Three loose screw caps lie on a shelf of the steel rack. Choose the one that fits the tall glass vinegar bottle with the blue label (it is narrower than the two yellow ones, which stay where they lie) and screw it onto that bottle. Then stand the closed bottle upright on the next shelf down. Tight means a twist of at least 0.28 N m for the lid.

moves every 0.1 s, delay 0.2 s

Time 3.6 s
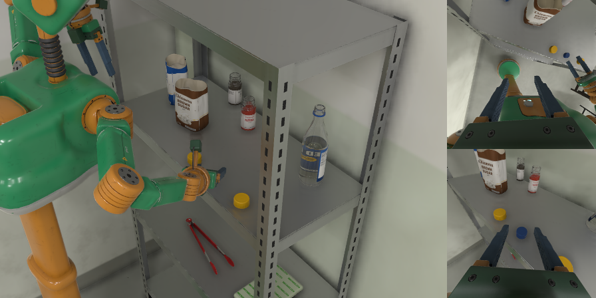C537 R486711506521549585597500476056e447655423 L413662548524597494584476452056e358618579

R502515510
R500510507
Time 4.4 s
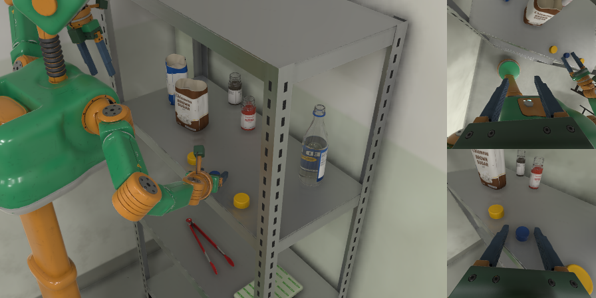C537 R488718511521549585597500476056e453660425 L413663548524597494584476452056e358618579

R498500500500500500465
R498500500
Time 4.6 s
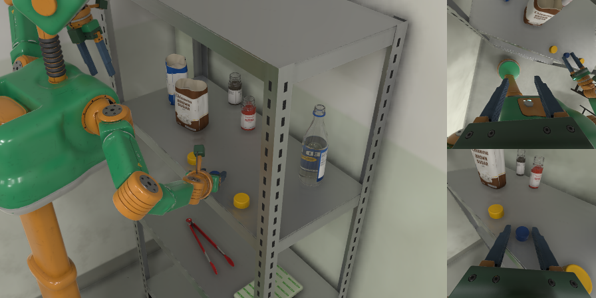C537 R488718511520549585597500476031e453660425 L414663548524597494584476452056e358618579

hold
hold
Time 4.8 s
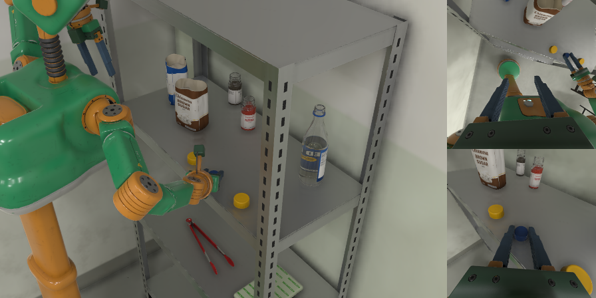C537 R487718511521549585597500476030e453660425 L414663548524597494584476452056e358618579

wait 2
R500494500
R502486500501501500500
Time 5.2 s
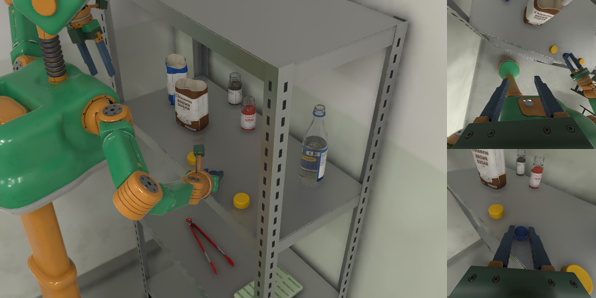C537 R487718511520549584597500476030e453660425 L414663548524597494584476452056e358618579

R510477498502505499500
R520470495504510498500
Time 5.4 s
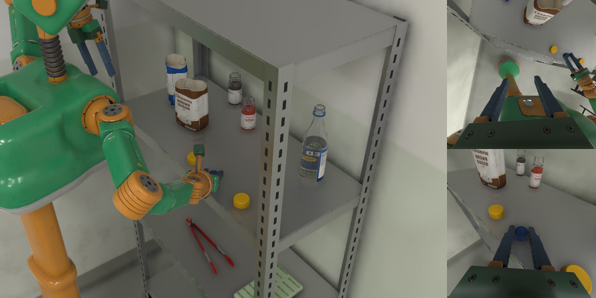C537 R488716511520550584597500476030e453657425 L414663548524597494584476452056e358618579

R529468492506514497500
R536469491507516497500
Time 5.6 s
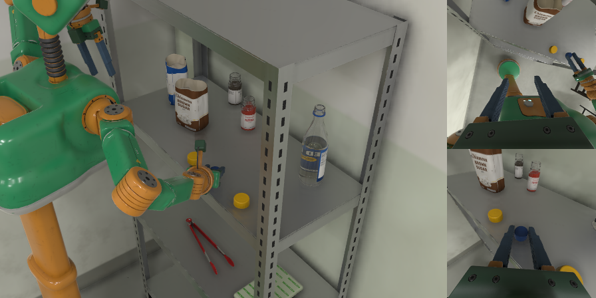C537 R491711511525548584596500472030e452654424 L414663548524597494584476452056e358618579

R539470493507518496500
R540470497507518495500
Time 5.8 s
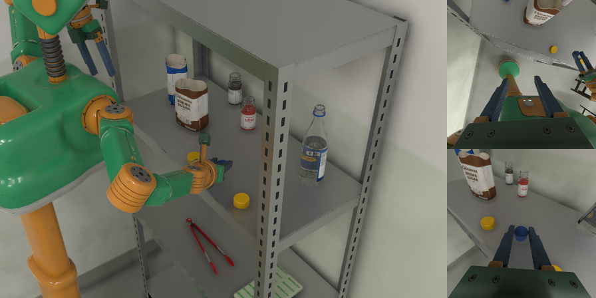C537 R498704509534544583593500462030e450653424 L413663548524597494584476452056e358618579

R541468502507518495500
R541466506507518494500
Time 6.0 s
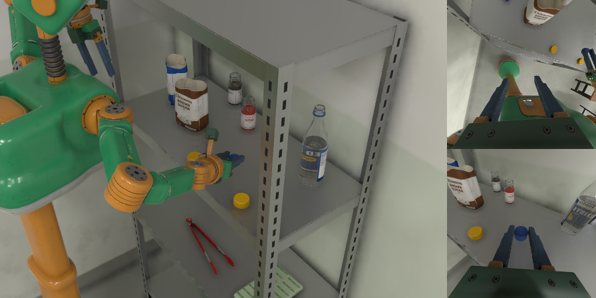C537 R506698508545540580587500451030e451653424 L413662548524597494584476452056e358618579

R540464507507518494500
R538463506506518494500
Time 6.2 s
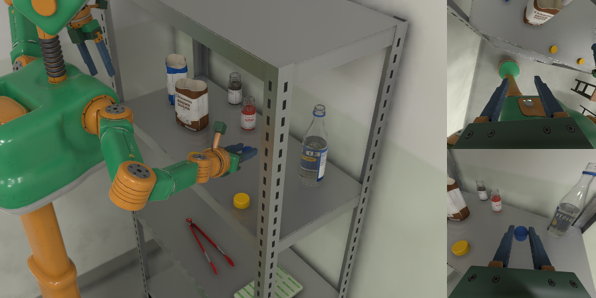C537 R515692509556535575580500441030e455652426 L414662548524597495584476452056e358618579

R534459501505519494500
R529456494504519495500
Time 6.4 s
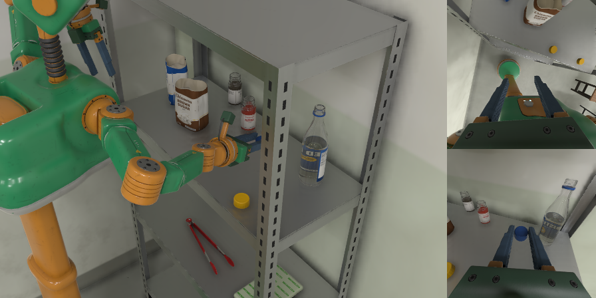C537 R524684510566529569572500431030e460650428 L414663548524597494584476452056e358618579

R523453487503519496500e510498507
R519452482502518497500
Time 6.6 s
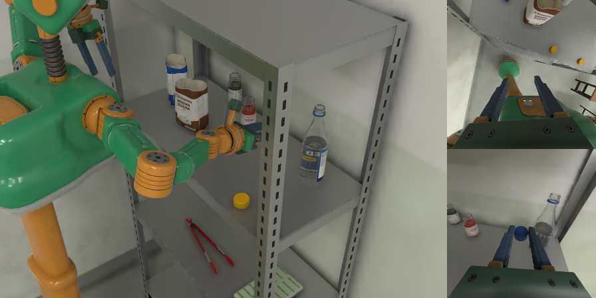C537 R531676510576525560562499422030e464648430 L414663548524597494584476452056e358618579

R518461486501515498500
R521472493501511499500
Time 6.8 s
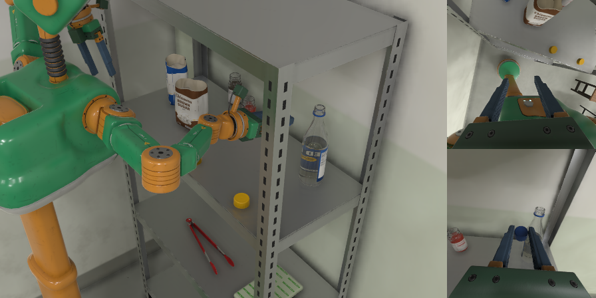C537 R535666508583523550552500414030e465648431 L414663548524597494584476452056e357618579

R525484501501507499500
R526494506
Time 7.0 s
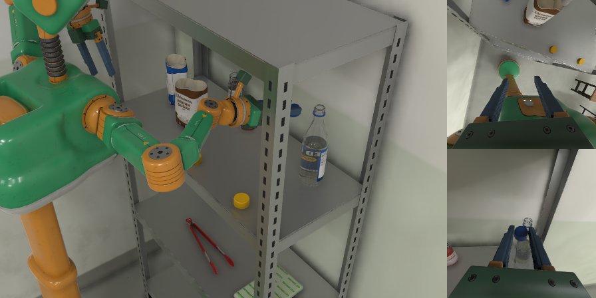C537 R540659505588522542543500410030e469649434 L413662548524597495584476452056e357618579

R521499506
R513499505500501499500
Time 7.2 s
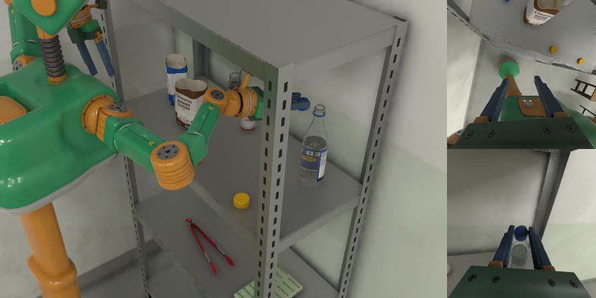C537 R545656506589522539540501408030e473650437 L414663548524597494584476452056e357618579

R505499502
R500499500
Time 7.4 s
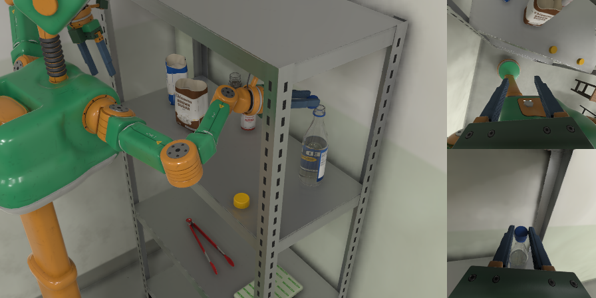C537 R550657507590522539539501408030e475651439 L414663548524597494584476452056e357618579

hold
R499499500
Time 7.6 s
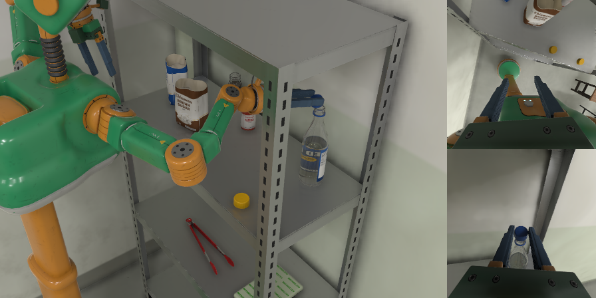C537 R551657508590521538539500408030e475651440 L414663548524597494584476452056e357618579

hold
hold
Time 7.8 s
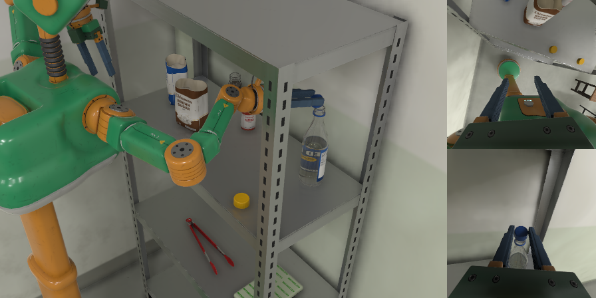C537 R551656508590521538539500408030e475652440 L413662548524597494584476452056e357618579

hold
hold
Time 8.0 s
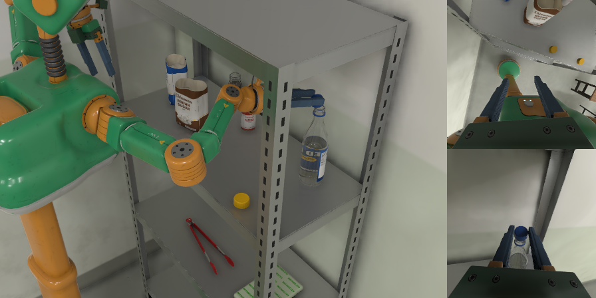C537 R551656508590521538539500408030e475652440 L414663548524597494584476452056e357618579

hold
hold
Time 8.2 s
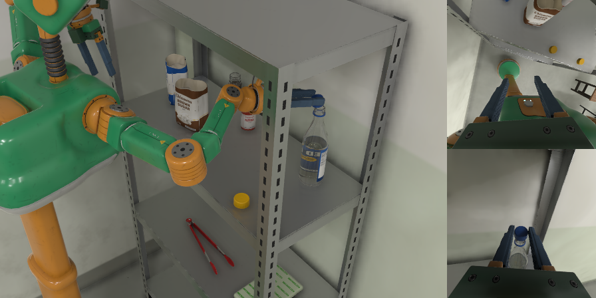C537 R551657508590521538539500408030e475652440 L414663548524597494584476452056e357618579

R497499500
hold
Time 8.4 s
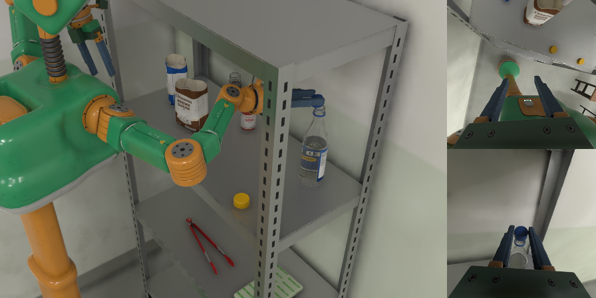C537 R551656508590521538539500408030e475652440 L414663548524597494584476452056e357618579

hold
hold
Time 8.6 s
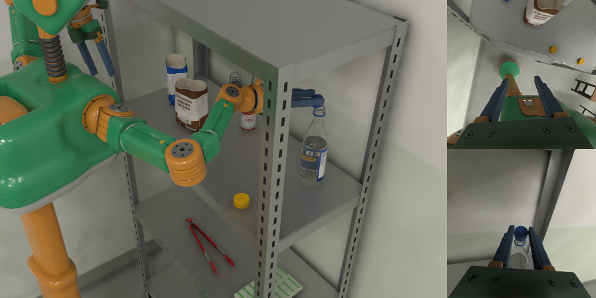C537 R551656508590521538539500408030e475651440 L414663548524597494584476452056e357618579

R499504500
R500509501
R502507502
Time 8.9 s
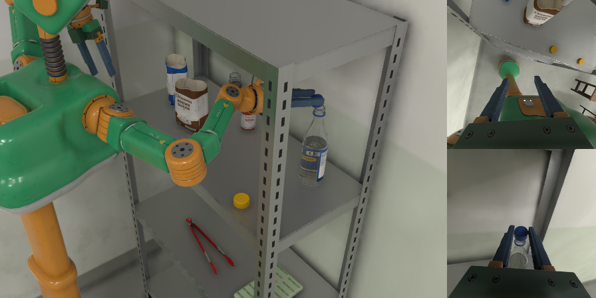C537 R551657508590521538539500408030e475652440 L414663548524597494584476452056e357618579

R503503502
R504501502498500503500
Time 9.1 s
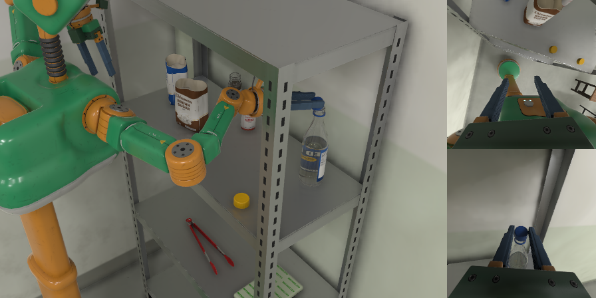C537 R552659508590521538539500408030e476652440 L414663548524597494584476452056e357618579

R503501502497500506500
R502501501496500509500
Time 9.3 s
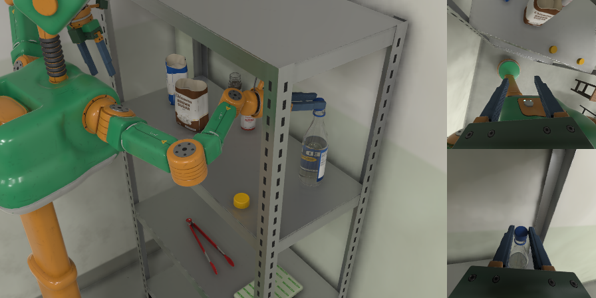C537 R553660508590523538539500408030e476652441 L414663548524597494584476452056e357618579

R501502500495500512500
R500504500494501514500
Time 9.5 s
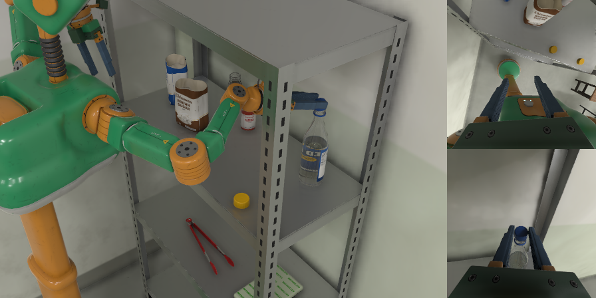C537 R554660509588530537539500408030e478653443 L414663548524597494584476452056e357618579

R499505500494501514500
R497505500496500509500
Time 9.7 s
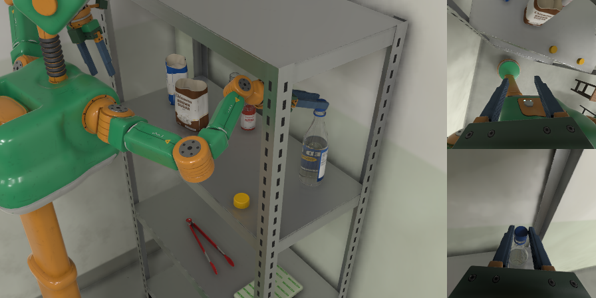C537 R554661509584541535539500408030e480653446 L414663548524597494584476452056e357618579

R496504499
hold
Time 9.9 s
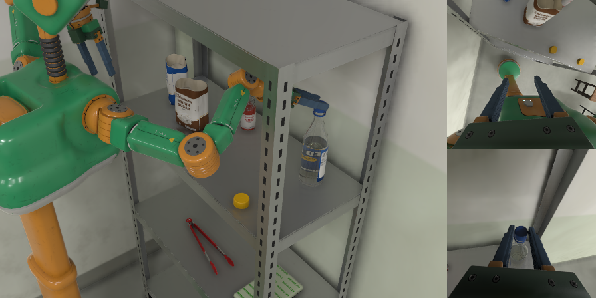C537 R554662509580549534539500408030e482653449 L414663548524597494584476452056e357618579

hold
hold
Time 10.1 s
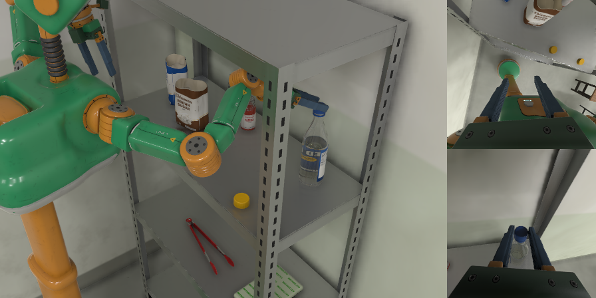C537 R554663509580549534539500408030e481653448 L414663548524597494584476452056e357618579

hold
hold
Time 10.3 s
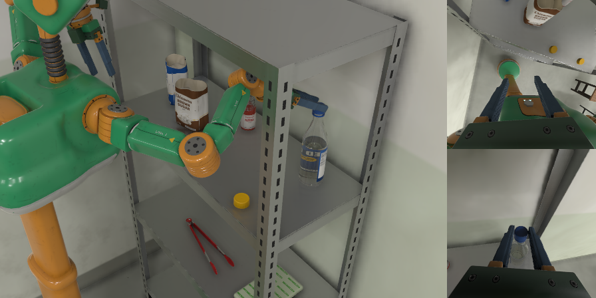C537 R553663509580549534539500408030e481653448 L413662548524597494584476452056e357618579

hold
R498500500500500500528
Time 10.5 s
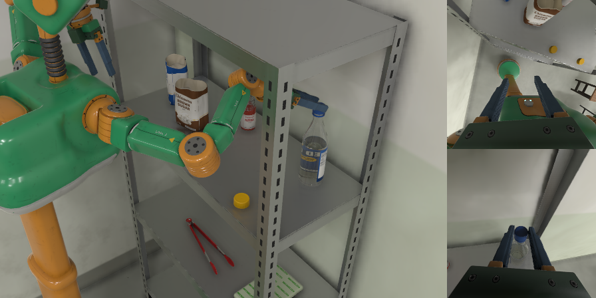C537 R554663509580549534539500408030e482653448 L414663548524597494584476452056e357618579

hold
hold
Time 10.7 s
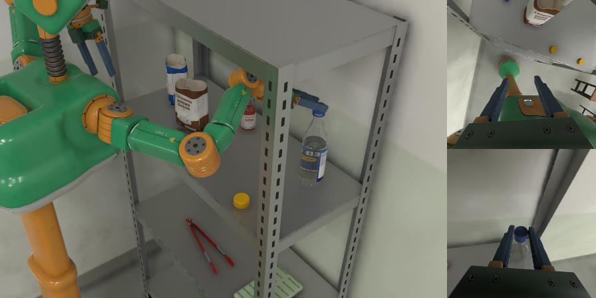C537 R553663509580549534539500408040e482653448 L414663548524597494584476452056e357618579

hold
R495499499500500500522
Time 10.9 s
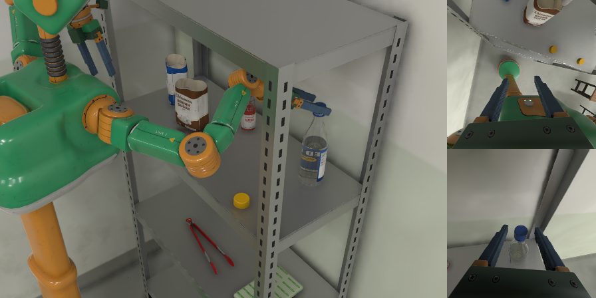C537 R554663509580549534539500408058e481653448 L414663548524597494584476452056e357618579

R489498497
R480500492
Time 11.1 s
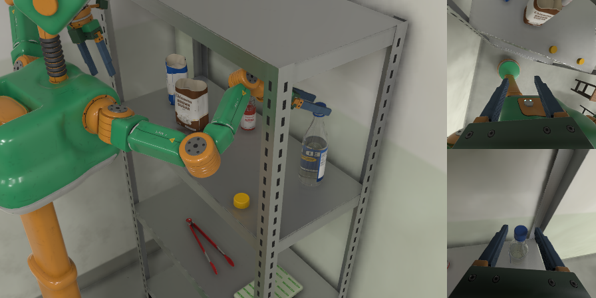C537 R553663509580549534539500408079e481653448 L414663548524597494584476452056e357618579

R468503487500501499500
R470515487501504498500
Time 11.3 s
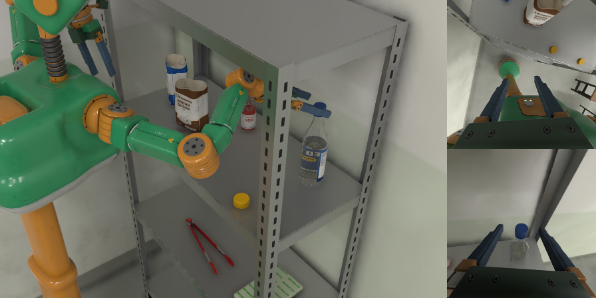C537 R550663507580549534539500408080e479653445 L414663548524597494584476452056e357618579

R483533493502508496500
R494546499502506494500
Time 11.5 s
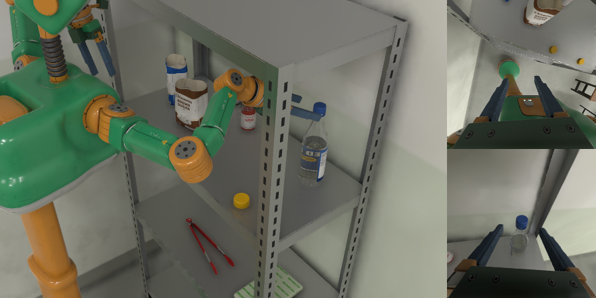C537 R543665504582547532536500407080e475651440 L414662548524597494584476452056e357618579

R498550501503500493500
R496548498503494494500 L500500501
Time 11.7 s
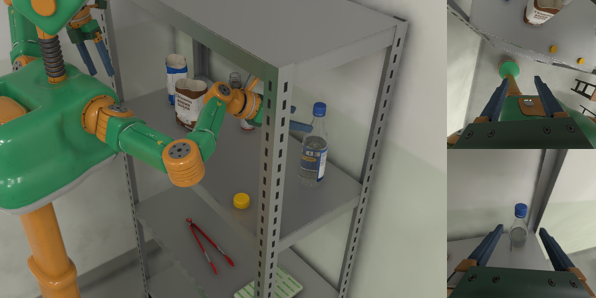C537 R542675503586542528531500405080e475651439 L413662548524597494584476452056e358618579

R491543495503488495500
R488533494502487496500
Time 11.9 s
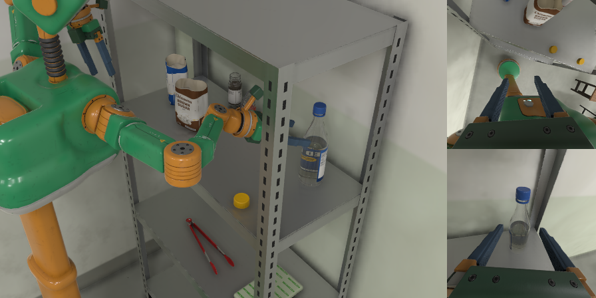C537 R542686503587537532534500406080e473651438 L414663548524597494584476452056e358618579

R489522495501490497500
R493512498500494499500
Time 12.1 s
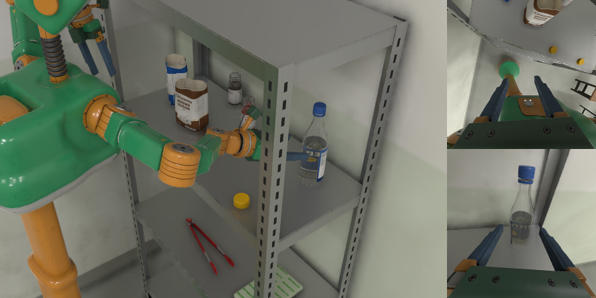C537 R540693502585533541543500410080e471650436 L414662548524597494584476452056e357618579

R497505500500497500500
hold
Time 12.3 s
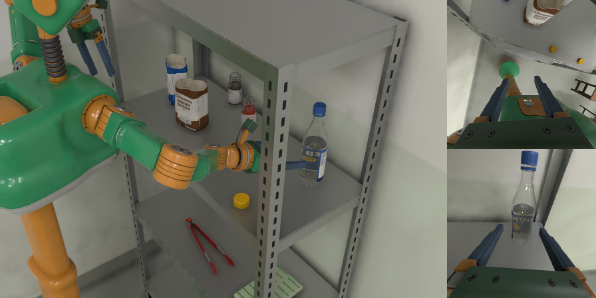C537 R538696501583532545548500412080e471650435 L413662548524597495584476452056e357618579

hold
hold
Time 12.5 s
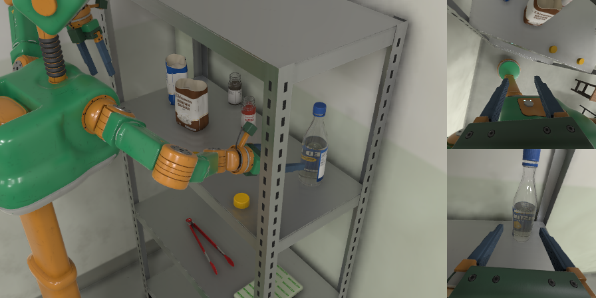C537 R539697501583532546549500413080e470650435 L414662548524597494584476452056e357618579

hold
R504500502
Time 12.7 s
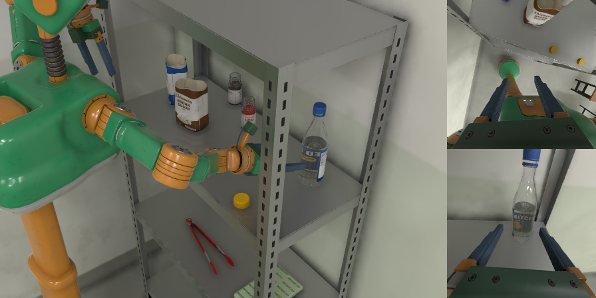C537 R539697501583532546548500413080e470650435 L414662548524597494584476452056e358618579

R512501505
R523502511
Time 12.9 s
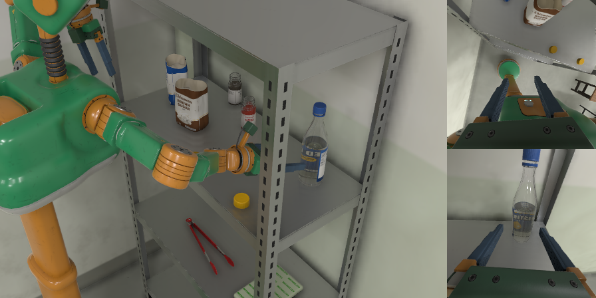C537 R539697501583532546548500412080e471650436 L413662548524597494584476452056e357618579

R531503515
R531503516
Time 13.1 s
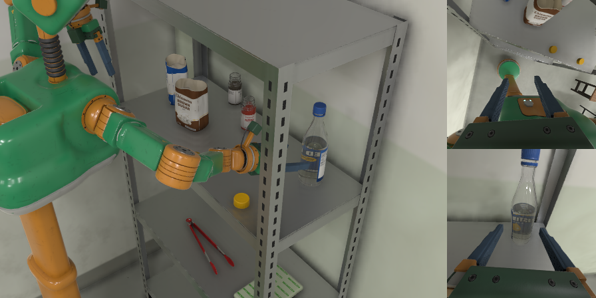C537 R544697504583532546548500413080e473653438 L413662548524597494584476452056e358618579

R526502515
R518500511
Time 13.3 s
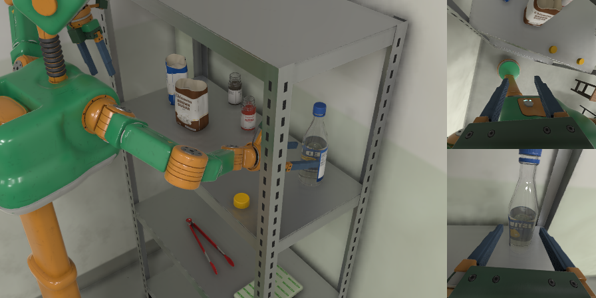C537 R552698507583532546549500413080e477656442 L414662548524597494584476452056e357618579

R510499506
R504498503
